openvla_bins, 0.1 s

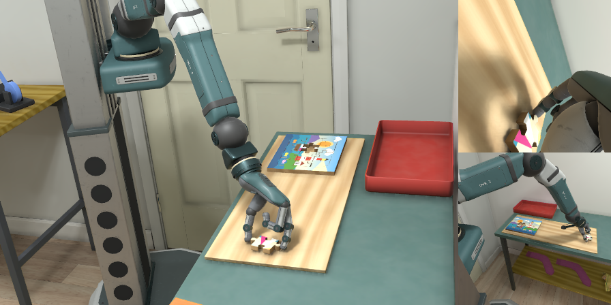R 77 180 1203, -15 99 -4, 87 11 -48, 44, tips 16 6 124, 15 87 126, 7 43 70. Camera 699, -10 -90 -42

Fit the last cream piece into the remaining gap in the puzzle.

128 126 127 129 130 127 133 128 128 128 128 128 128 128 128 128
